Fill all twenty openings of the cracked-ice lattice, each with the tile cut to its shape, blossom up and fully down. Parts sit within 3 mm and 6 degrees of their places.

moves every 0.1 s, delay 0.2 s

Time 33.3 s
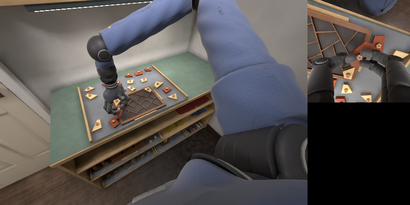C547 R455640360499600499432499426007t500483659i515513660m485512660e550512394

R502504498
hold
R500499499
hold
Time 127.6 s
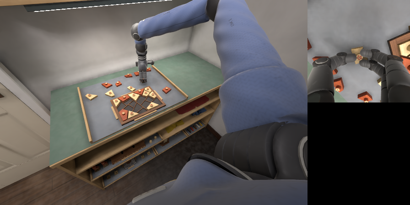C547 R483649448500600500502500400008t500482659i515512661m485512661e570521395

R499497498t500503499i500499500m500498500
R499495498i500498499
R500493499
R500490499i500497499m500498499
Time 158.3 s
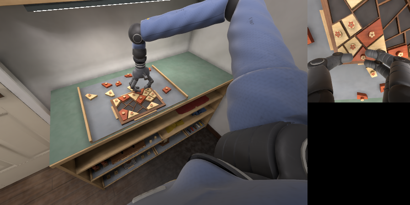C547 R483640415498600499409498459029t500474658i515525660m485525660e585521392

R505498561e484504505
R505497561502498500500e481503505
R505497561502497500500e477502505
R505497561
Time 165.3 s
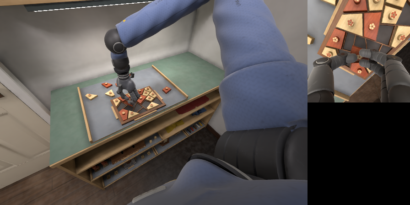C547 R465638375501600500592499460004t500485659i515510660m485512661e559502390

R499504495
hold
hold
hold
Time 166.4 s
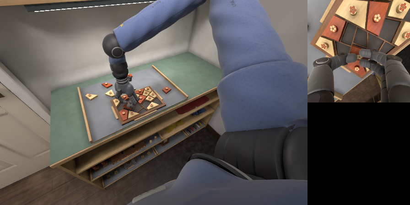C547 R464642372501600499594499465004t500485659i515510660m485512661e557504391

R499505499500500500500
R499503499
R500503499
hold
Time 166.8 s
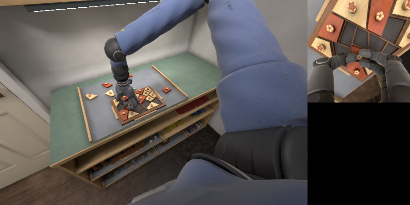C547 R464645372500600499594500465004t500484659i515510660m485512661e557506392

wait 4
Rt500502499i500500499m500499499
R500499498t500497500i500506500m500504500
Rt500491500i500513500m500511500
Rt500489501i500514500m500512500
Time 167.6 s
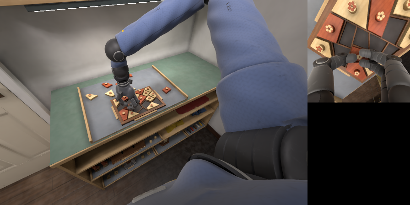C547 R464646372500600499594500465004t500485658i515510660m485512660e557507392

Ri500511500m500510500
Rt500496500
R499498499
R499497499
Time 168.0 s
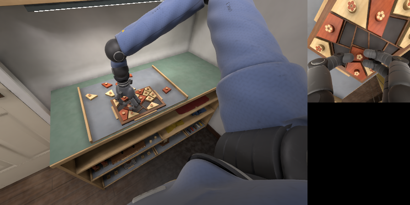C547 R464646372500600499594500465027t500474659i515524660m485524660e557507392

R500492499
R500488499
R497487504
R493489512e499495498
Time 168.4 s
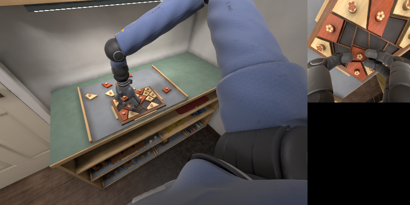C547 R464644372500600499594500465029t500473659i515525660m485525660e558505391

R487493524500501500500e494498499
R482496536500502500500e489502501
R478498546e485505502
R475497552501502500500e484515506
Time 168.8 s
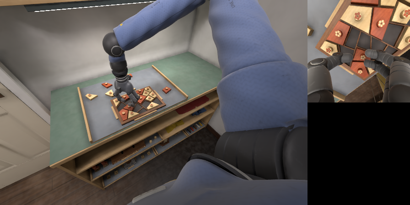C547 R460641380500600499593500465029t500474659i515525660m485525660e555504391

R473497553e483524509
R473498554501502500500e478519507
R473498555502502500500
R473498554502502500500
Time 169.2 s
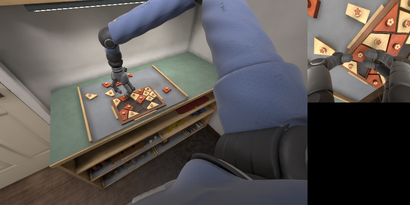C547 R450640401500600498593499462029t500474659i515525660m485525660e547510393

R474499552
R476501549502502501500
R480503541
R485505530e475509499
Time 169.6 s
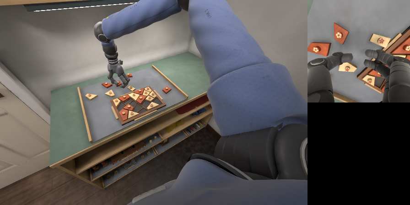C547 R439641424501600498592499460029t500474659i515525660m485525660e534514393

R491504517e482506499
R495501507502500500500e491505500
R498499502
hold
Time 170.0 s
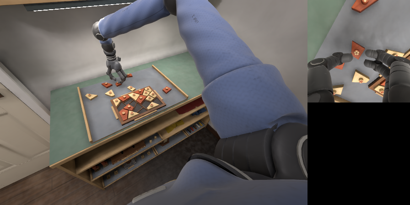C547 R434643435500600499591499459029t500474659i515525660m485525660e527516392

hold
hold
hold
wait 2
R498505499t500506500i500495500m500495500
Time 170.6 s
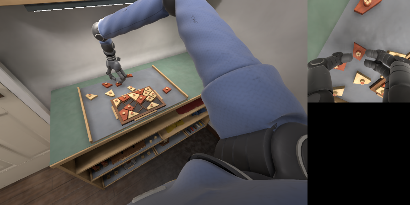C547 R433643436500600500591500459029t500474659i515525660m485525660e527516393

R497511500
R498513500m500495500
R499509500t500503500i500495500m500495500
R500504499t500502500i500495500m500495500
R500501498t500502500m500495500
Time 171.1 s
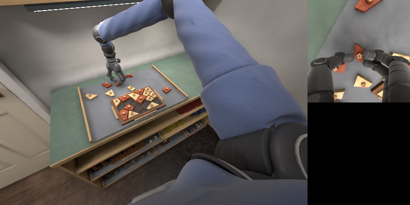C547 R432648436500600500591500459019t500479659i515521660m485520660e525519393

Rt500503500i500495500m500495500
Rt500504500i500495500m500495500
R499498499t500504500m500495500
Rt500499499i500495500m500495500
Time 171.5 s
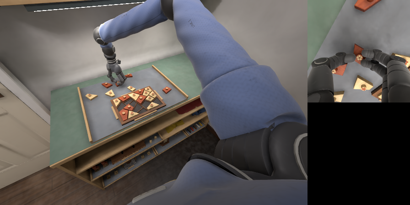C547 R432649436500600500591500459011t500482659i515515660m485515660e525520393

Rt500500498i500499499m500500499
Rt500501498m500500499
R500498499
R500497499t500504500i500498500m500499500
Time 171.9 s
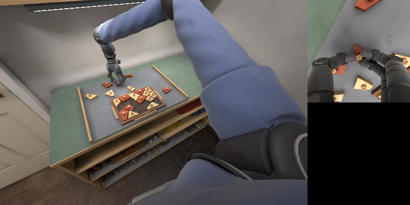C547 R432649436500600500591500459008t500481658i515512660m485512660e525520393

R500496499
R500494498i500498499
R500490498i500497498m500497499
R500486499
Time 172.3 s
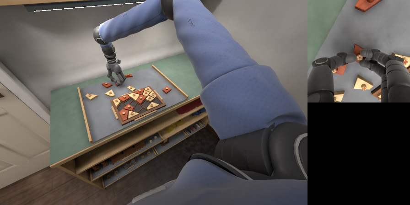C547 R432648436500600500591500459007t500484659i515513661m485513660e526519393

R500484499
R499485498
R499488498
R500491499
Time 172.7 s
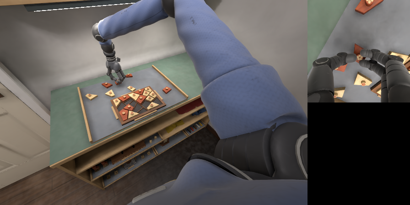C547 R432643436500600500591500459006t500484659i515513660m485512660e526516393

hold
R500497499
hold
hold
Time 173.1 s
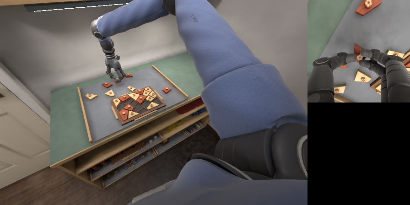C547 R432641436500600500591500459006t500484659i515513660m485512660e527515392

R502497495500505500500
R505496491500511500500
R510496485500521500500
R513498479500531500500e520508505
R517499473500538500500e526509506
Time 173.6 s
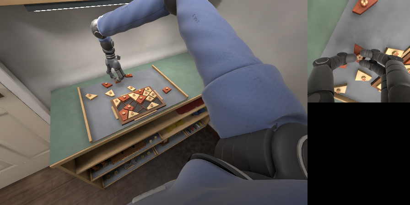C547 R434640434500600500586500449006t500484659i515513660m485512660e531516393

R519498470500542501500e529510506
R520496470499544501500
R520496469499545500500
R519496469499545500500
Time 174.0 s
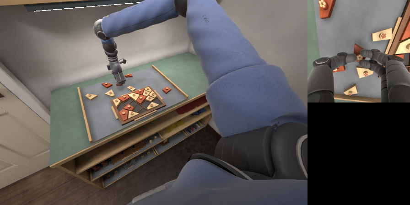C547 R441639424499600501546501411006t500484659i515513660m485512660e544518395

R518498469499545500500e523510503
R519498470499545500500
R519498470499545500500
R519499470499544500500
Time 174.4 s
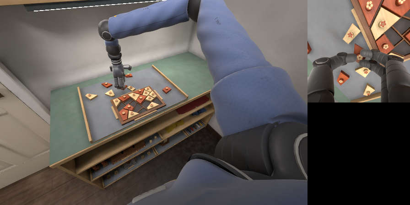C547 R449638411499600501483501402006t500484659i515513660m485512660e554522397

R519500471498543500500e520510501
R519500471498543500500
R519498471499543500500
R519499471499543500500e519504499
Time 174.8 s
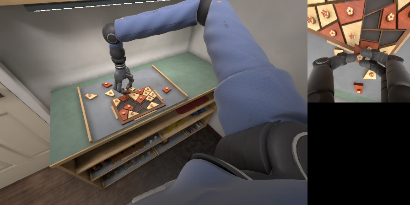C547 R456638401499600500433500426006t500484659i515513660m485512660e561525397

R518499472499542500500e515490496
R517499473499540500500e513487495
R514502477499533500500e509487495
R510506484499524500500e504484495
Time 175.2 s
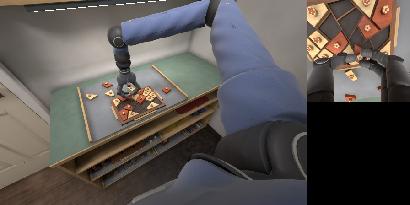C547 R465639388499600500401499486006t500484659i515513660m485512660e570524396

R506507490499514500500e500486496
R503505494499507500500e499490497
R501502497499503500500e500498499
hold
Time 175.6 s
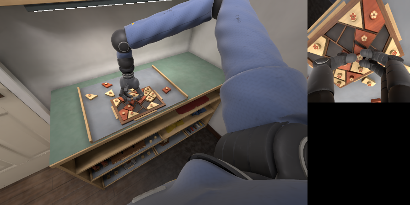C547 R469641383499600500401499516006t500484659i515513660m485512660e570517394

hold
hold
hold
hold
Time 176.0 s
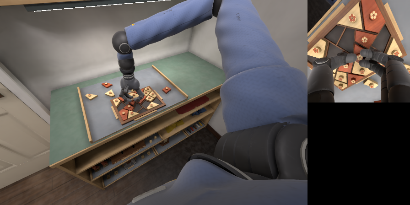C547 R469642382499600499402499518006t500484659i515513660m485512660e571517394

hold
R501503499
R501507500
R501509500500499499500
R500508499
R499506498501500500500
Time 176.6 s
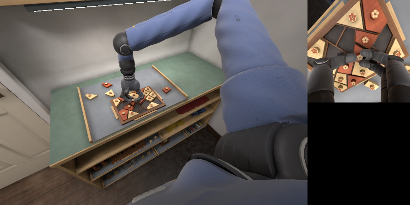C547 R470644383500600499401500517006t500484659i515513660m485512660e570519395

R500504498
hold
hold
R500500499
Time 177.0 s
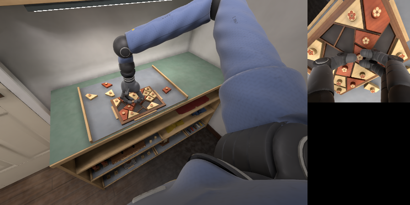C547 R470647383500600499401500517006t500484659i515513660m485512660e570520395

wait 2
R500499499t500502499i500498500
R500498499t500501500i500499500m500499500
Rt500499500i500501500m500501500
Rt500498500i500502500m500502500
Rt500496500i500504500m500504500
R500497499t500495500i500505500m500505500
R500492499t500491500i500512500m500513500
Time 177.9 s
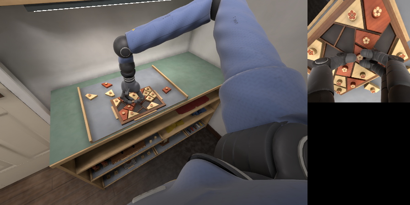C547 R470646383499600499401500517010t500482659i515514660m485513660e570520395

R499487499t500493500i500509500m500510500
R494486503
R487488508500499500500e490493499
R475491519500498500500e479494501
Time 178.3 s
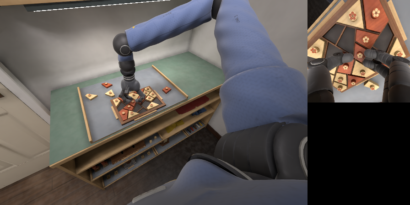C547 R469643383499600499401499517028t500474659i515524660m485524660e570519394

R465494528500498500500e470499503
R457497536501498499500e458500503
R451497540501497500500e453501502
R448497542501497500500e450503501
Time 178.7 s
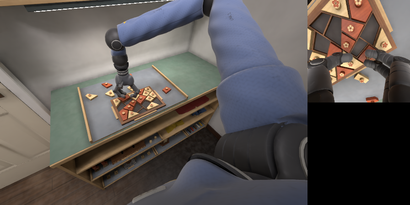C547 R456641394500600499401500515030t500473659i515525660m485525660e557516395

R449498543501497500500e448506500
R449498543502497500500e446507498
R448498543502497501500e445507495
R450499542502497501500e444509493
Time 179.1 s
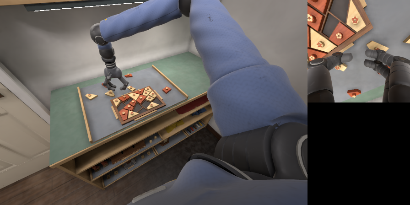C547 R435640413501600499401501510030t500473659i515525660m485525660e535517394

R453500540e444511491
R461502532502498501500
R472506523
R484505513502499500500
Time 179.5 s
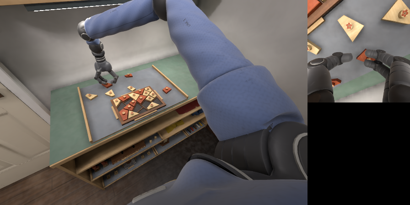C547 R416641429500600499400501507030t500473659i515525660m485525660e513521391

R492501506
R497500501
hold
R500499499
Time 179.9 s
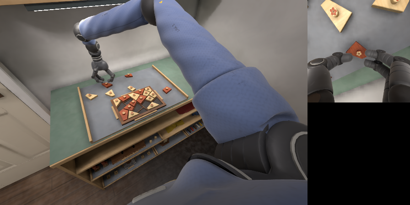C547 R411643433501600500400501506030t500473659i515525660m485525660e507523389

hold
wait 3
R501506497t500507499i500495500m500495499
R502512496
R502514497m500495500
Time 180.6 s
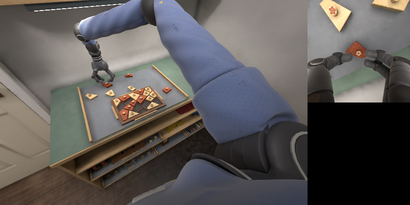C547 R411644433500600500400500506028t500474659i515524660m485524660e507524390

R500509499t500503500i500495500m500495500
R500504499i500495500m500496500
Rt500502500i500495500m500495500
R500499498t500503500i500495500m500495500
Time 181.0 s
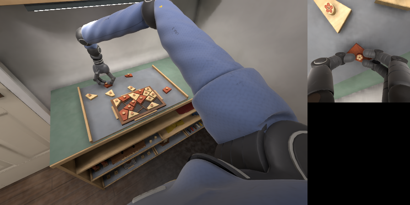C547 R412649432501600500400500506016t500480658i515518660m485518660e507527390

Rt500504500i500495500m500495500
Rt500504500i500495500m500495500
Rt500499500i500495500m500500501
Rt500500499i500500499m500499499
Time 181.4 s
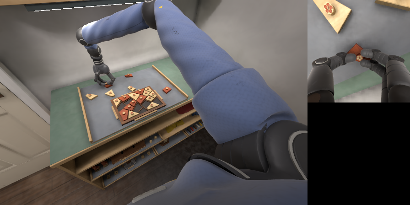C547 R412649432500600500400500506007t500483659i515513660m485513660e507527390

R500499499t500501498i500500499
R500498499
Rt500503499m500498499
R500496499i500499500
R500493498t500502500
R500489498
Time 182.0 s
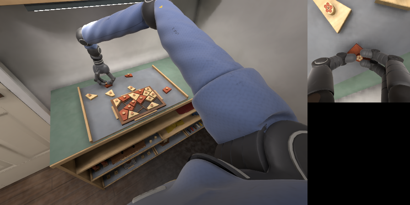C547 R412649432500600500400500506007t500483658i515513659m485513660e508526390

R499486498
R500485499
R500485499i500498499
R500488499e497494497
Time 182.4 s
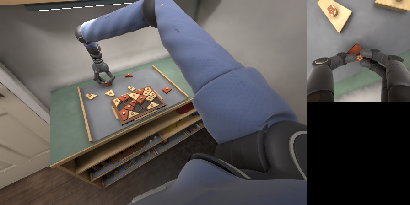C547 R412645432500600500400500506007t500483658i515513660m485513660e508524390

R499491499t500502499m500497499
hold
R500497498
hold
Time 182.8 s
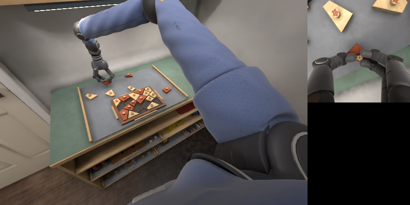C547 R412641432500600500400500506007t500483658i515512660m485513660e508521389

hold
R503496494500496500500
R508495487500490500500
R516496476500481500500
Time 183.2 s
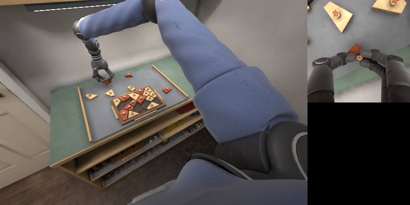C547 R412641432500600500400500505007t500483658i515512660m485513660e509521389

R522498466500473500500
R528498457500465500500e530481502
R531496452500461499500e532478500
R533495449500459499500e532478499
